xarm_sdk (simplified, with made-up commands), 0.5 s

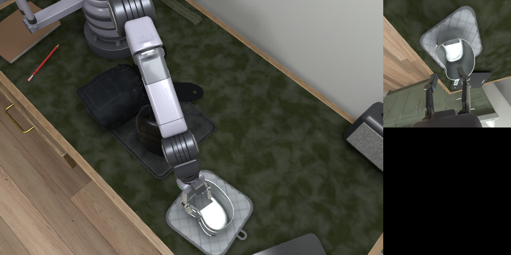R 647 -190 147, 33 0 -94, 3 100 1, 44. Camera 785 -358 945, -33 31 -89, 64 77 3
arm.set_servo_cartesian([647.3, -190.4, 146.8, 179.3, 19.3, 177.9])
arm.set_gripper_position(404)

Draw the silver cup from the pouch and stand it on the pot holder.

arm.set_servo_cartesian([605.9, -178.6, 190.2, 179.4, 19.4, 177.9])
arm.set_gripper_position(850)
